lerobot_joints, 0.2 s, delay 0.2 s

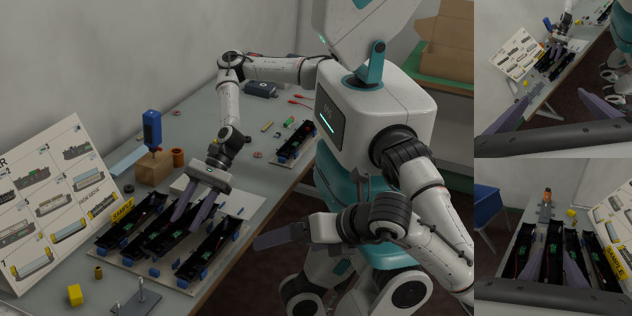R joints 84 39 -107 118 -154 40 64, 507 -2 66, 57 54 -62, 72 -70 5, 49. L joints -21 68 62 112 119 -97 117, 350 381 288, 41 -62 -67, -91 -24 -34, 128. Torso joints 326. Base. Camera 641 1219 1009, -18 -84 -52, -98 20 3
{"right_j1.pos": 83.5, "right_j2.pos": 39.3, "right_j3.pos": -107.3, "right_j4.pos": 118.2, "right_j5.pos": -154.1, "right_j6.pos": 40.2, "right_j7.pos": 63.7, "right_grip.pos": 39, "left_j1.pos": -21.0, "left_j2.pos": 68.4, "left_j3.pos": 62.5, "left_j4.pos": 112.2, "left_j5.pos": 119.5, "left_j6.pos": -97.5, "left_j7.pos": 117.1, "left_grip.pos": 100, "t1.pos": 325.6, "forward.pos": 0.0, "left.pos": 0.0, "turn_left.pos": 0.0}

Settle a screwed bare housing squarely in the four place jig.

{"right_j1.pos": 87.1, "right_j2.pos": 39.2, "right_j3.pos": -110.0, "right_j4.pos": 115.8, "right_j5.pos": -146.5, "right_j6.pos": 33.1, "right_j7.pos": 58.1, "right_grip.pos": 34, "left_j1.pos": -21.0, "left_j2.pos": 68.4, "left_j3.pos": 62.5, "left_j4.pos": 112.2, "left_j5.pos": 119.5, "left_j6.pos": -97.5, "left_j7.pos": 117.1, "left_grip.pos": 100, "t1.pos": 325.7, "forward.pos": -0.1, "left.pos": 0.1, "turn_left.pos": 0.0}
